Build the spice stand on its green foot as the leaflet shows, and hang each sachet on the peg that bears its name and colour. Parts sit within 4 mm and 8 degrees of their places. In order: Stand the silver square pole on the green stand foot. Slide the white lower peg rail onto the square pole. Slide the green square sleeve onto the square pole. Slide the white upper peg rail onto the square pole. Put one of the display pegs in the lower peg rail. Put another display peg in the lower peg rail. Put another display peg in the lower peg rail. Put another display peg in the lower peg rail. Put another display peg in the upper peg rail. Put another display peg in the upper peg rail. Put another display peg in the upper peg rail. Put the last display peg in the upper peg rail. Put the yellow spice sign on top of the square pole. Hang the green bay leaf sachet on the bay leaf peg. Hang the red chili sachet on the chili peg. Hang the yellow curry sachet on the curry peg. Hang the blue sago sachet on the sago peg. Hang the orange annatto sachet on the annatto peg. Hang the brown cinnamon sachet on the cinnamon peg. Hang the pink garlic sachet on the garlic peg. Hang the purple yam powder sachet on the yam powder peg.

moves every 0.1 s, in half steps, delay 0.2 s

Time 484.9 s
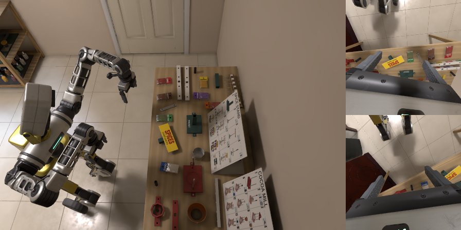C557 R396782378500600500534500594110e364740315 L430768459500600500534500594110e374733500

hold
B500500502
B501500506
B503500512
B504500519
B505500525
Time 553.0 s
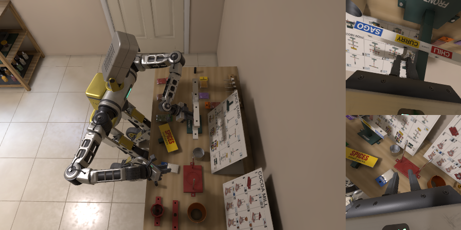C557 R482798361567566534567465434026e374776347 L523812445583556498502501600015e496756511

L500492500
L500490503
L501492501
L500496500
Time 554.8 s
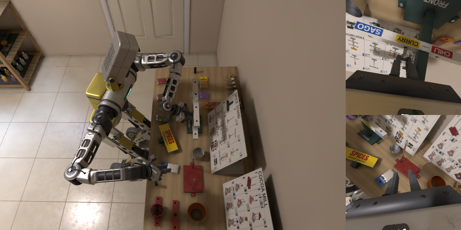C557 R482798361567566534567465434026e374776347 L523812444582557498502501600015e495756511

L501496501
L501492501
L500490500
L500492500
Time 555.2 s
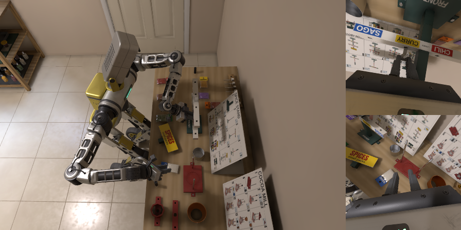C557 R482798361567566534567466434026e374776347 L523811445582557498502500600015e495755511

hold
hold
hold
hold
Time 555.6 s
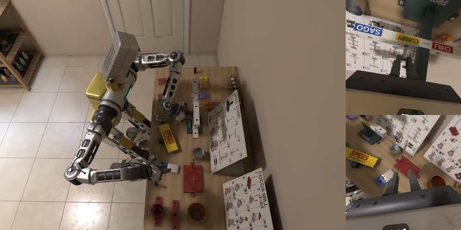C557 R482798361567566534567466434026e374776347 L523810445582557498502500600015e495755512

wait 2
L499502501
L497504500
L497506500
L499508499
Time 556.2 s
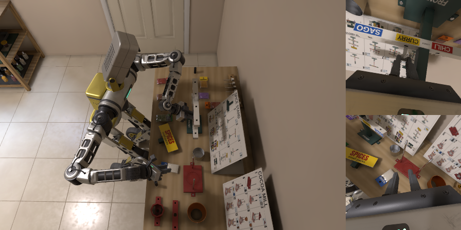C557 R482798361567566534567466434026e374776347 L523811445582557498502500600015e495755512

L500512500
L500512500
L500510500
L500504500
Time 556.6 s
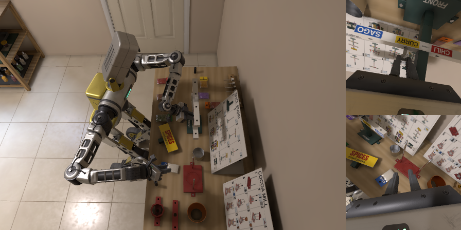C557 R482798361567566534567465434026e374776347 L523813445582558498502500600015e496756511

hold
hold
hold
hold
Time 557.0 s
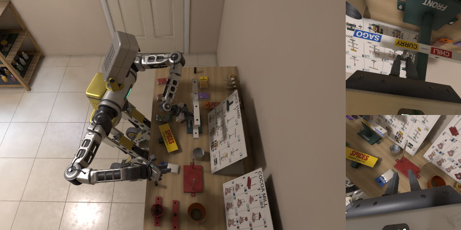C557 R482798361567566534567466434026e374776347 L523813445582557498502500600015e496757511

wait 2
L501506501
L503514500
L503514500e499502493
L500510500
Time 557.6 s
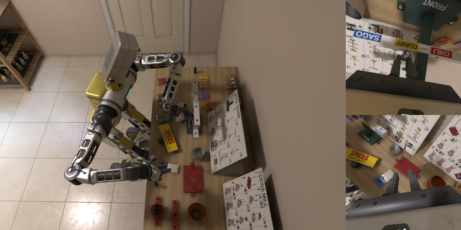C557 R482798361567566534567466434026e374776347 L523814445582557498502500600015e496758511

L500506500
L500506500500500500511
L500502500
hold
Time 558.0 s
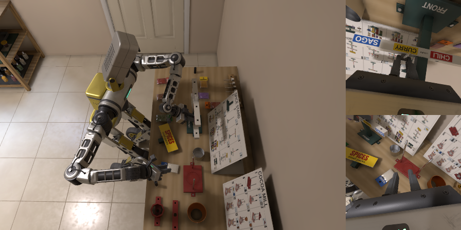C557 R482798361567566534567466434026e374776347 L523816445582557498502500600015e496758510

hold
hold
hold
L489492500
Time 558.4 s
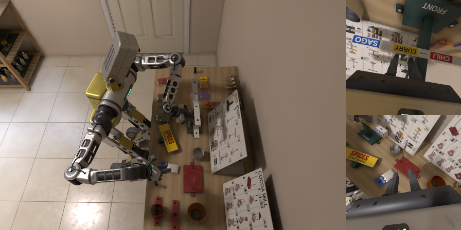C557 R482798361567566534567466434026e374776347 L523816445582557498502500600026e496758510

L476482501
L458466500497502503500
L446448497494504506500
L452426491494506508500e487456513
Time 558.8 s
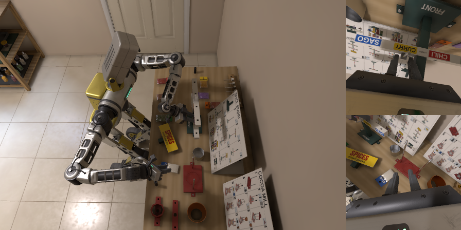C557 R482798361567566534567466434026e374776347 L519814445582558498502500600026e495756510

L466408485493508510500e486450522
L486398483493506510500e486456522
L502398484494504508500e486460522
L517400489493504507500e487466527
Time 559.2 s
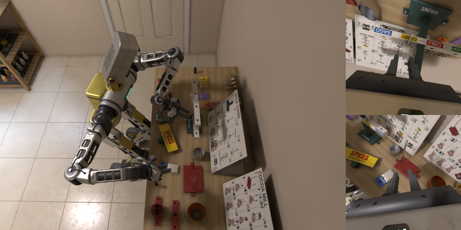C557 R482798361567566534567466434026e374776347 L510796442578562491507506600026e492746514

L531402498491506506500e490472532
L548410512491504506500
L562424523491504506500
L573442538493502504500
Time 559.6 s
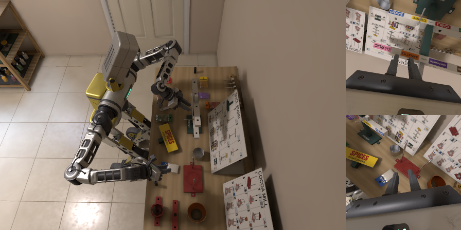C557 R482798361567566534567465434026e374776347 L515774441574566484510512599026e490740521

L581460549494500503500
L584478558496498501500
L584494563499498501500e504518552
L580508567499498501500e502520551
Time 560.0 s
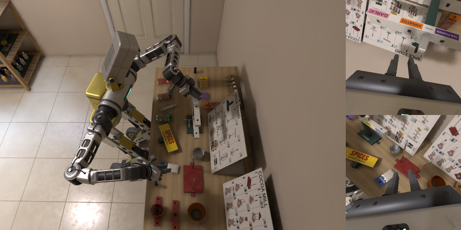C557 R482798361567566534567466434026e374776347 L531762450571568480511517598026e491742533

L577518570500496500500e502526548
L574528573500494500500e502530545
L568534573501496501500e502534545
L566540573503496500500e500530542
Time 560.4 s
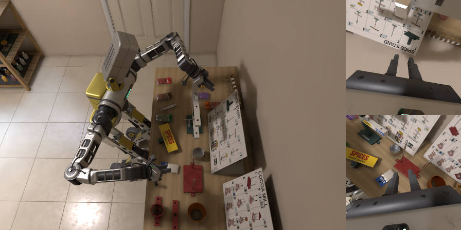C557 R482798361567566534567466434026e374776347 L549764465571568482508518598026e492748544

L563544573503496500500
L559548574504496501500
L557552576504494501500
L553556574504494501500
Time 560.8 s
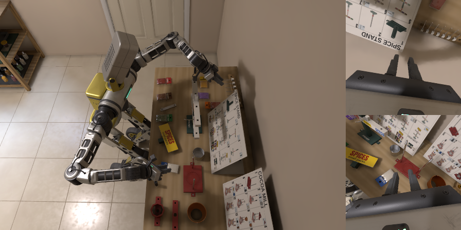C557 R482798361567566534567466434026e374776347 L564774482571569485505516599026e491755553

L550560574504496501500
L547562574504496501500e493524527
L544562574504496501500
L540564573506496500500
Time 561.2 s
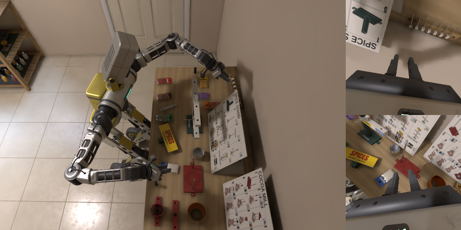C557 R482798361567566534567466434026e374776347 L574785496570570489502514599026e491761557

L539568574
L537568573504496501500
L535570573504496501500
L533572571504496501500
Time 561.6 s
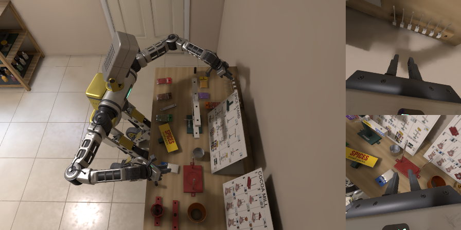C557 R482798361567566534567466434026e374776347 L585801515570571494499510600026e489769563

L532572572506496503500e503522500
L530574571507496504500e503518494
L528574568508496503500e507526490
L525572563508496503500
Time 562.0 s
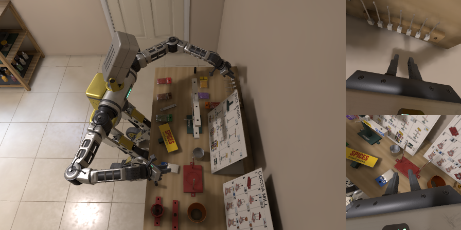C557 R482798361567566534567465434026e374776347 L592817531569573499496506600026e490774563

L521566553506496503500
L512548535504498501500
L504530518
L501514507
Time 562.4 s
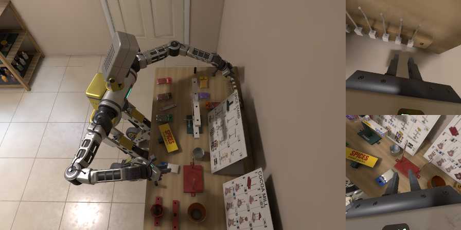C557 R482798361567566534567465434026e374776347 L597833544567574505493500600026e491781560

hold
hold
hold
L500506497
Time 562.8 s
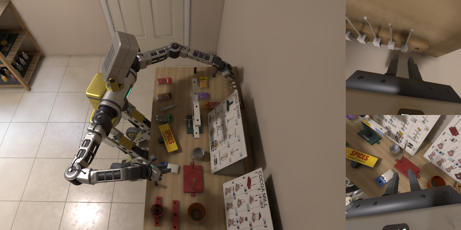C557 R482798361567566534567466434026e374776347 L597835546567574505493500600026e492782560

L500514497
L500524497
L500528497
L500524500
L500518500
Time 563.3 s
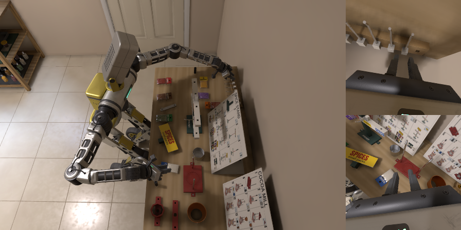C557 R482798361567566534567466434026e374776347 L597839545567574505493500600026e492784559

L500510500
hold
hold
L500500500500500500474
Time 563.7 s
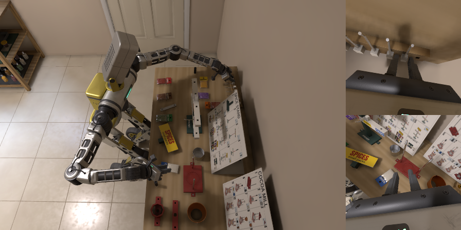C557 R482798361567566534567466434026e374776347 L597843545567574505493500600026e492785558

hold
hold
hold
hold
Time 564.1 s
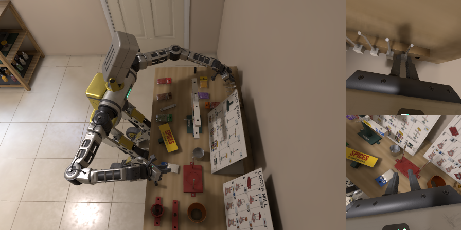C557 R482798361567566534567466434026e374776347 L597843545567574505493500600015e492786558

hold
L500488500
L500472500
L496458499
L486454497
L462454490e477468545
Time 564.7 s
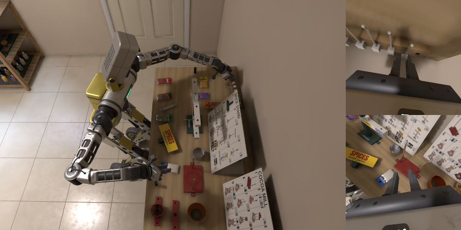C557 R482798361567566534567466434026e374776347 L597837545567574505493500600015e491783560

L435462482e465464562
L415470476499502501500e455476566
L406478472e451488562
L400482469500502500500e454494553
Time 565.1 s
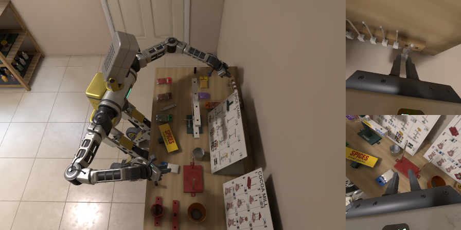C557 R482798361567566534567466434026e374776347 L584828541567574505493500600015e484777572

L397486469e453492546
L400484466
L403482464
L406478461499502501500
